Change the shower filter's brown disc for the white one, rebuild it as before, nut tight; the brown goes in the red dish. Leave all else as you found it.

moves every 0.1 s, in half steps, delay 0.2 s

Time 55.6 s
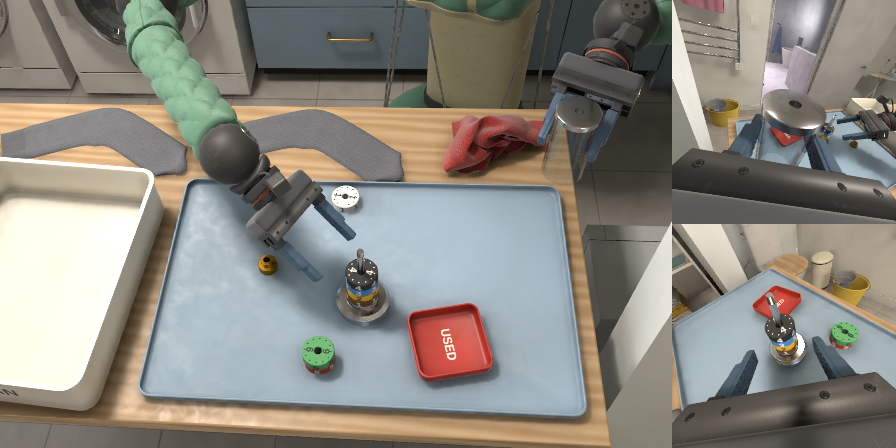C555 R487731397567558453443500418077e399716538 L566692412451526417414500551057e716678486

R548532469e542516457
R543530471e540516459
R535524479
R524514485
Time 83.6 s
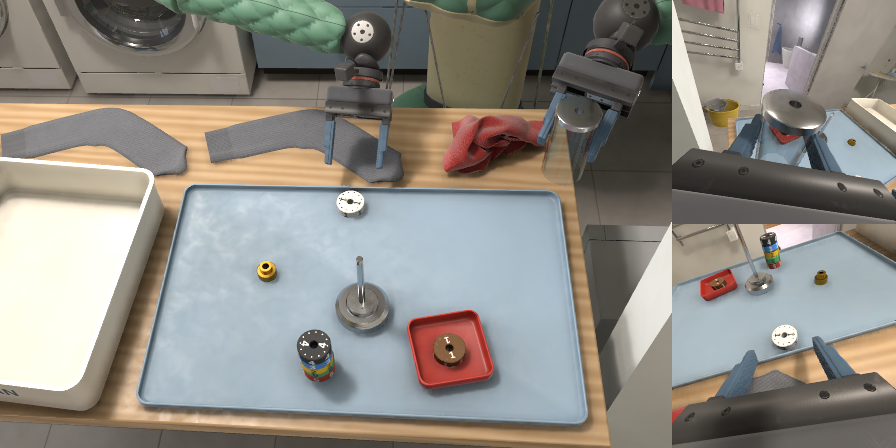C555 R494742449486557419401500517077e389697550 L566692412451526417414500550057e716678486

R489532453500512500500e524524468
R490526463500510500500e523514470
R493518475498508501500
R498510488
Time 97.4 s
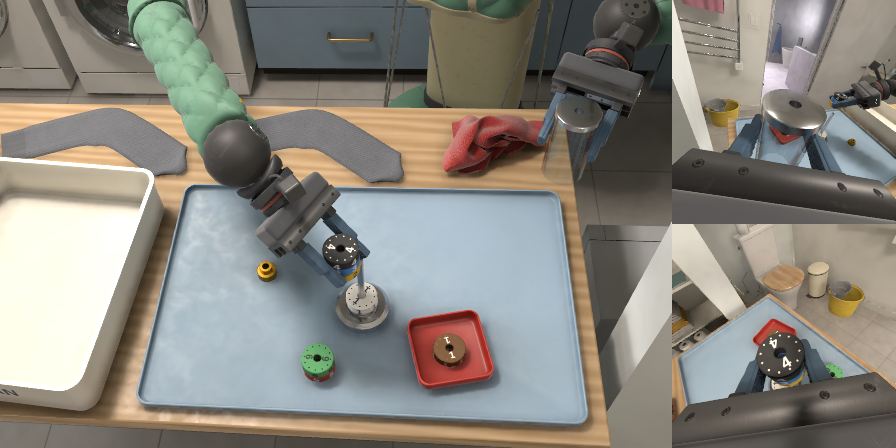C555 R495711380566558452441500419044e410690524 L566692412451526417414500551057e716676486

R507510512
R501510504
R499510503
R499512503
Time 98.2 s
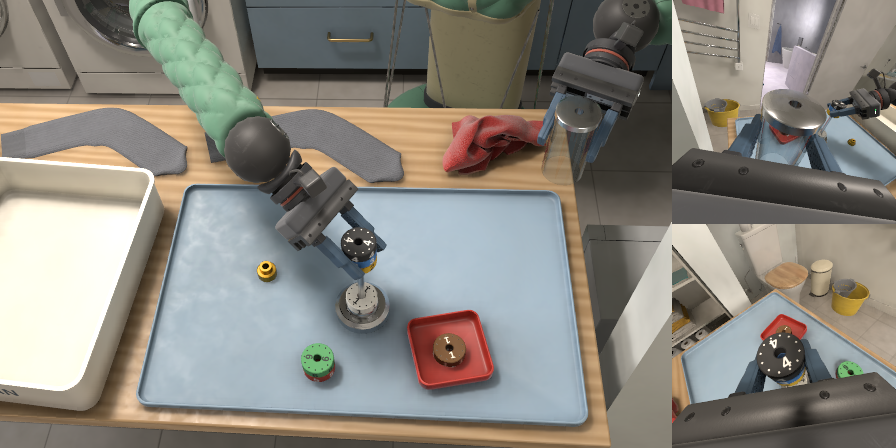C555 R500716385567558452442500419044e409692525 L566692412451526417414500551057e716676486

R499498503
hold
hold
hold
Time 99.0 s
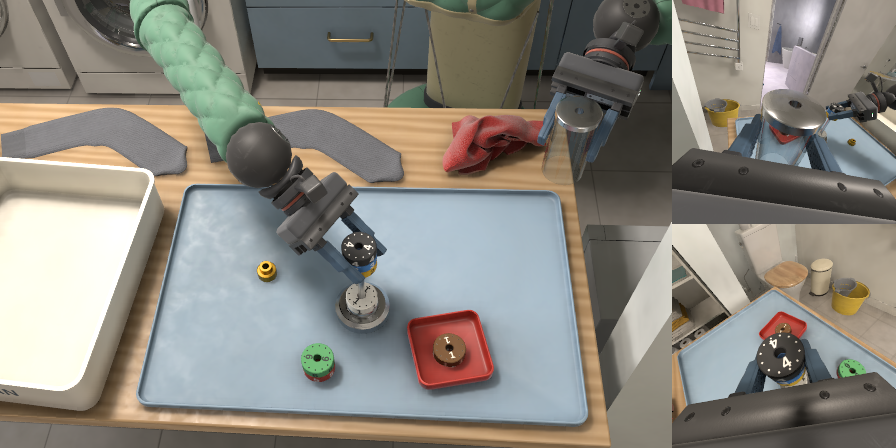C555 R500719385566558452442500419044e408693526 L566692412451526417414500551057e716677486

R500506504
hold
hold
hold
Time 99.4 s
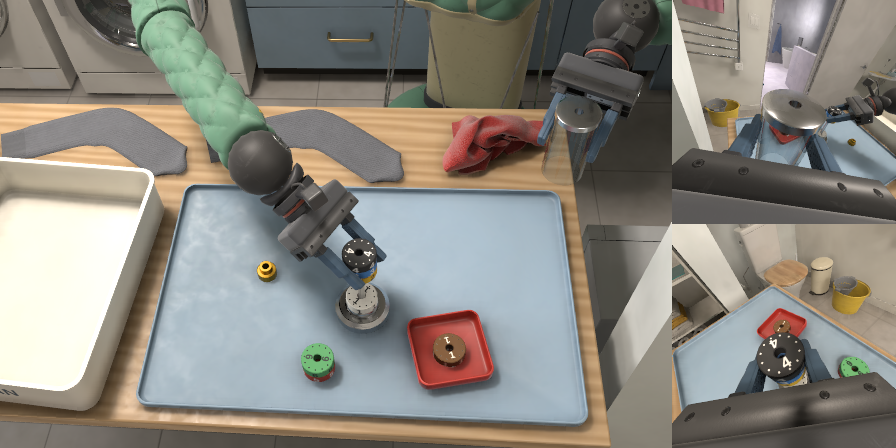C555 R500723385567558452442500419044e408695526 L566692412451526417414500551057e716677486

R499504503
R499512503
R499516503
R499512503
R499506503
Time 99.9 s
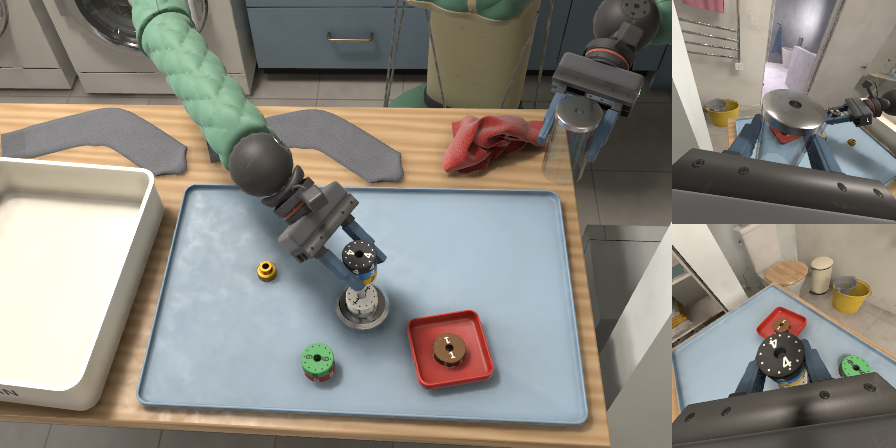C555 R500725385566558452442500419044e408696526 L566692412451526417414500551057e716677486

hold
hold
R500520504
R500544504
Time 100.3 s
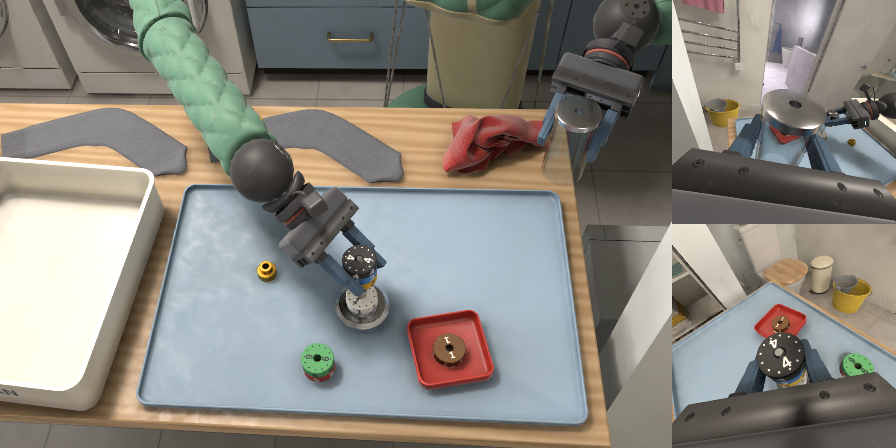C555 R500727385567558452442500419044e408697526 L566692412451526417414500551057e716677486

R499556503
R499550503
R501534502
R499518503
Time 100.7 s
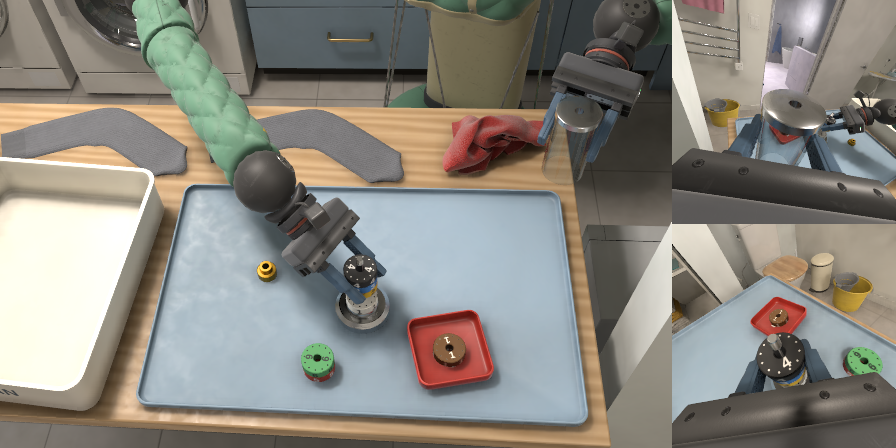C555 R500735385566558452442500419044e408702526 L566692412451526417414500551057e716677486

R500506504
Re511506489
hold
hold
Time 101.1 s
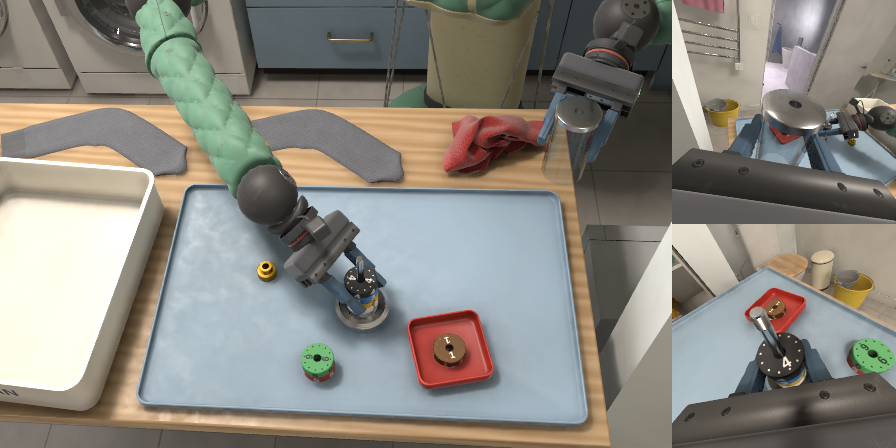C555 R500741385567557452442500419044e408706526 L566692412451526417414500551057e716677486

hold
hold
R499498503500500500533
hold
hold
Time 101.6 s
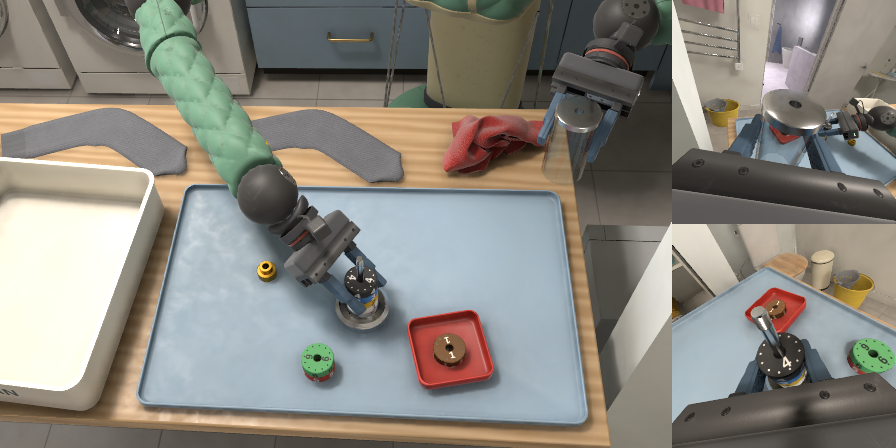C555 R500741385566558452442500419044e409705526 L566692412451526417414500551057e716677486

hold
hold
hold
R487492511
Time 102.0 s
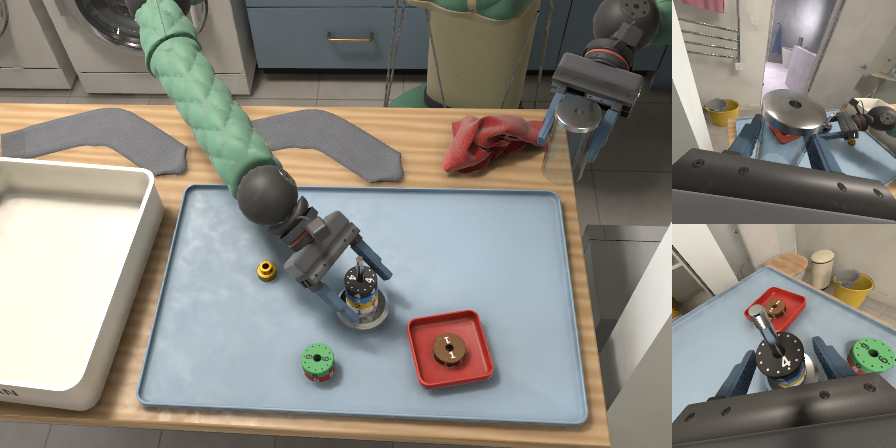C555 R500741385566558452442500419077e409705526 L566692412451526417414500551057e716677486

R467488527
R444484534
R428484531498498501500
R425490504500496500500
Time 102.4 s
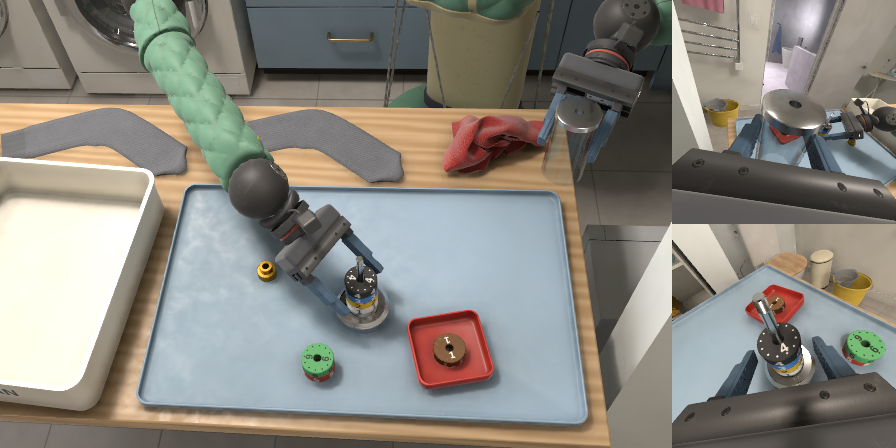C555 R495740388566558452441500419077e406705529 L566692412451526417414500551057e716677486

R431500464500494500500
R442510436500492500500
R441512428500490500500
R446506435500492500500
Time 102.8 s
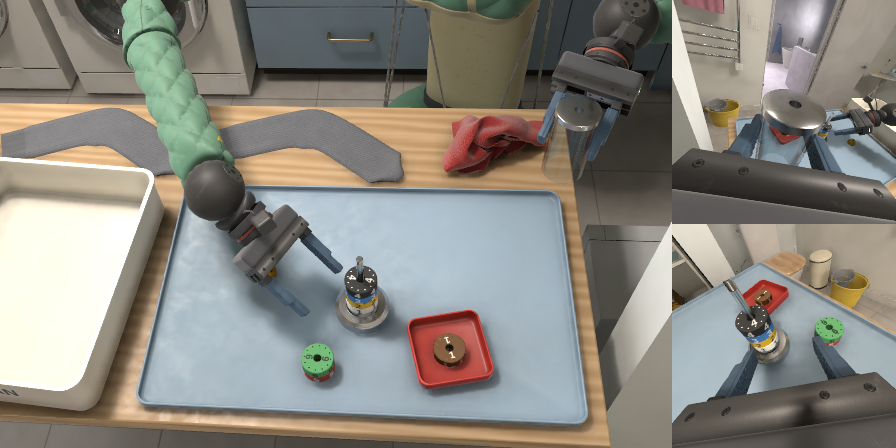C555 R480739385568558455445500417077e403707532 L566692412451526417414500550057e716677486

R453504447498494501500
R468502467498496501500
R484498487
R497496499
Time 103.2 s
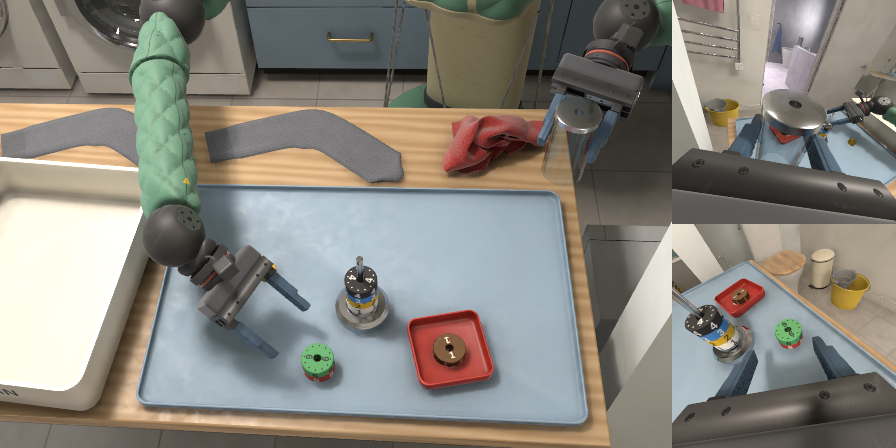C555 R469742371571557459450500414077e414712522 L566692412451526417414500551057e716677486

hold
hold
hold
hold
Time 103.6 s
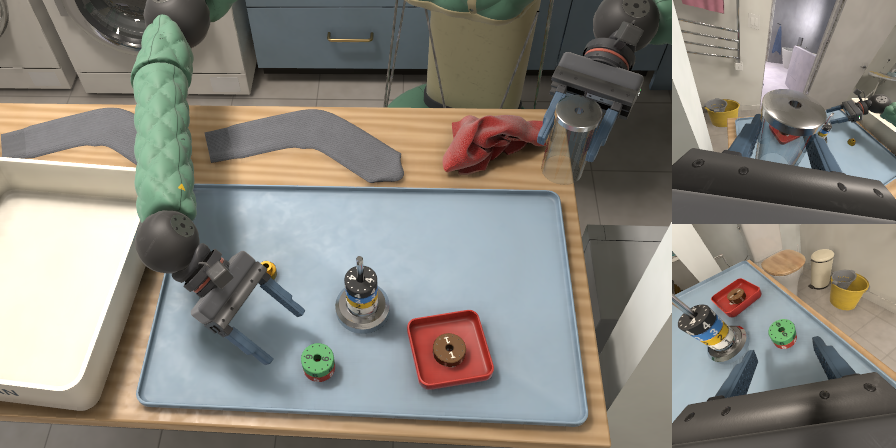C555 R468742370571558459450500413077e416712519 L566692412451526417414500551057e716677486

R501498502
hold
R499496503
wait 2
R521512492
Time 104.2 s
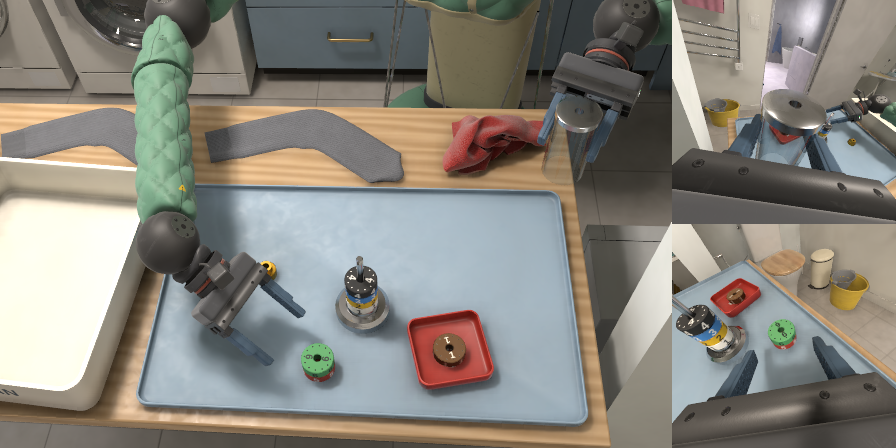C555 R468742370571558459450500413077e417712519 L566692412451526417414500551057e716677486

R540528481
R549536476500502500500e554520463
R541532478e552516462
R535524485e549516465
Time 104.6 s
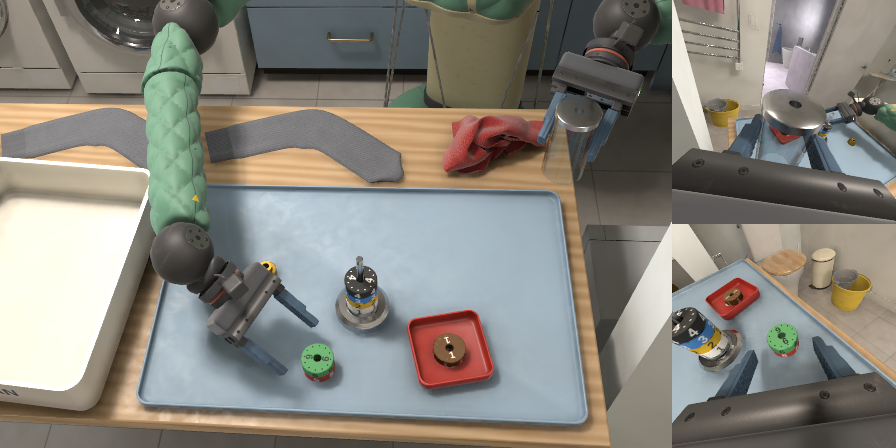C555 R474746366571558459450500414077e420713517 L566692412451526417414500550057e716677486

R526516490
R514508497
hold
R499496503
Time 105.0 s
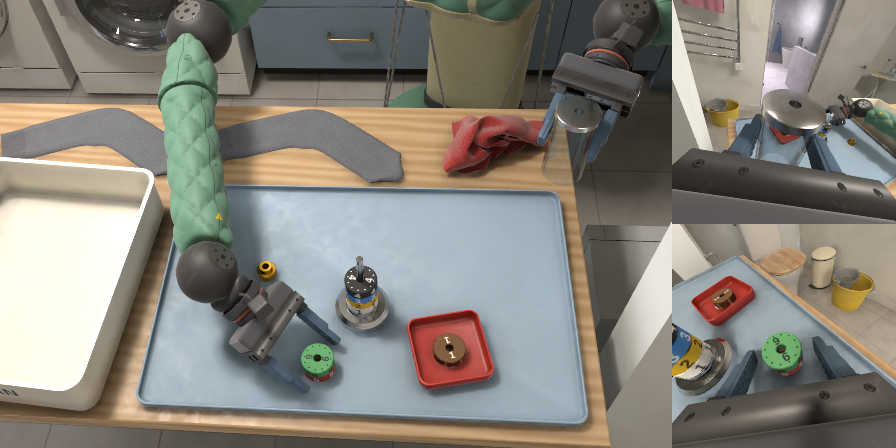C555 R481752363570558458449500414077e426715512 L566692412451526417414500551057e716677486

hold
R501496502500500500460
R499496503500500500460
R500496504500500500460
R500496504500500500460
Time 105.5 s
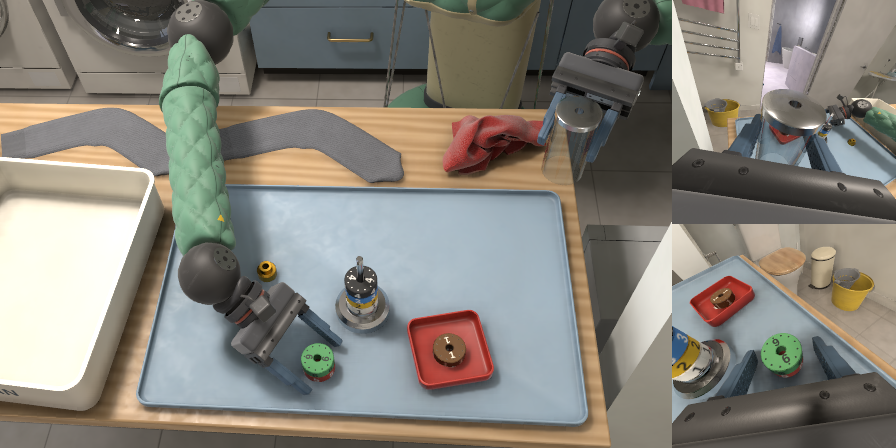C555 R481752362570558458449500414073e427716512 L566692412451526417414500551057e716677486

R499496503500500500460
R499496503499500498490
R499492503499500498490
R500472504500500500490
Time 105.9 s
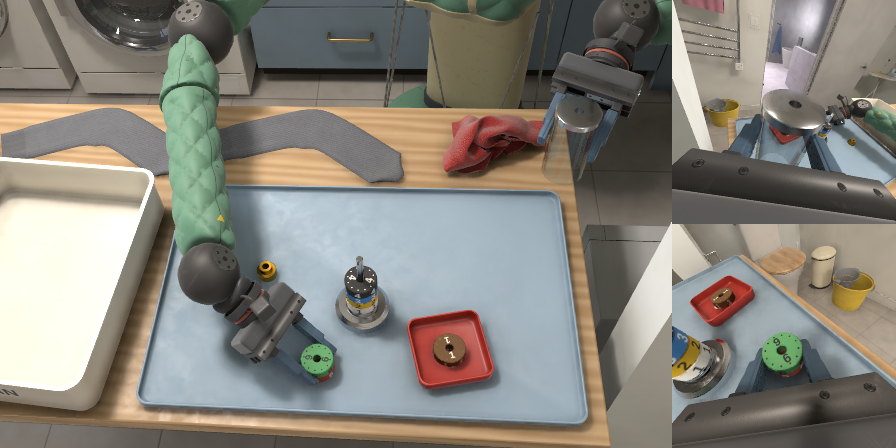C555 R481752362570558459449500414044e427716512 L566692412451526417414500550057e716677486

R499446509
R498424522498504501500
R497408537498506501500
R495404549500506500500
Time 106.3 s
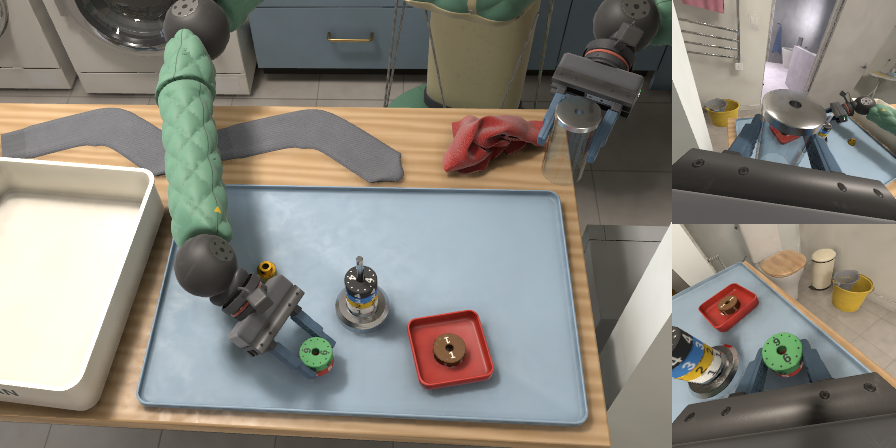C555 R481745363570557458449500414044e426713512 L566692412451526417414500551057e716677486

R496404553500506500500
R496410553500506500500
R495412551500504500500e468456529
R496426542501504497500e479464518
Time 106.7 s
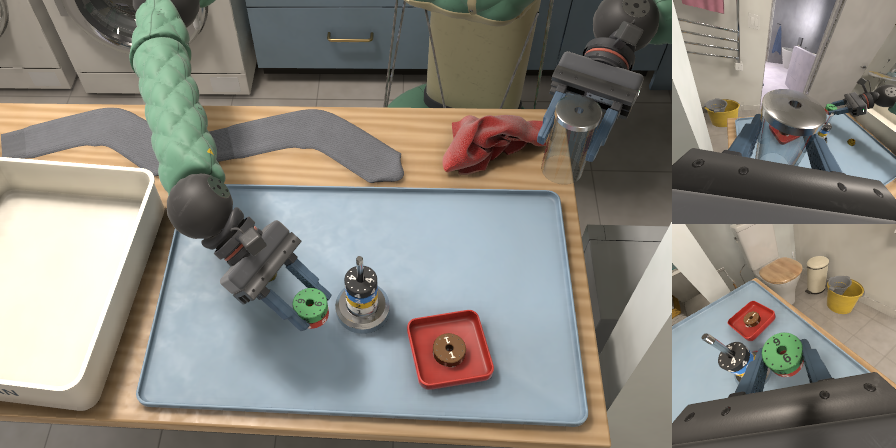C555 R480725373568558454444499417044e414703521 L566692412451526417414500551057e716677486

R497446533e490476512
R499470520500502500500e500492500 Le491496493
Re507506495
Le493490492
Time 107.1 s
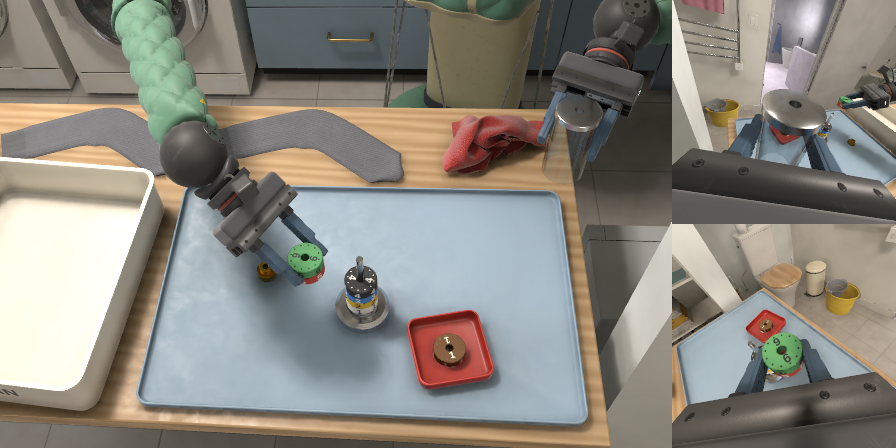C555 R480712381567557452442500419044e406693528 L566693412451526417414500550057e716677486

hold
hold
hold
hold
